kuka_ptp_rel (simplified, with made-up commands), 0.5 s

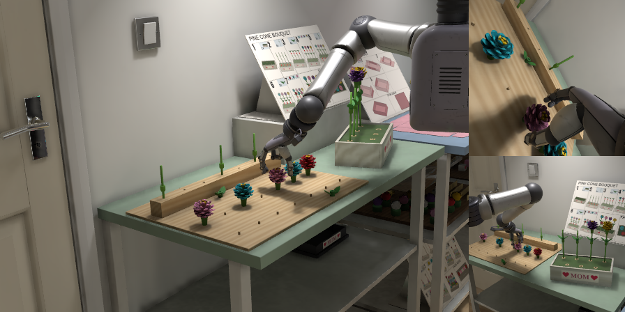R joints 103 43 47 117 -142 -62 101, 483 -141 822, -1 -12 -99, 99 -13 1, 62, tips 13 2 105, 20 77 105, 5 77 106, -8 34 55. Torso joints 768. Base. Camera -15 1337 1311, 37 -89 -27, -93 -38 -5

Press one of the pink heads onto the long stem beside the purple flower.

PTP_REL {A1 0.01, A2 0.10, A3 -0.10, A4 0.07, A5 -0.12, A6 0.05, A7 0.06}
GRIP(43.0)
SET_thumb({thumb_x 0.0, thumb_y 10.3, thumb_z 0.0})
SET_index({index_x 0.0, index_y -11.2, index_z 0.0})
SET_middle({middle_x 0.0, middle_y -12.2, middle_z 0.0})
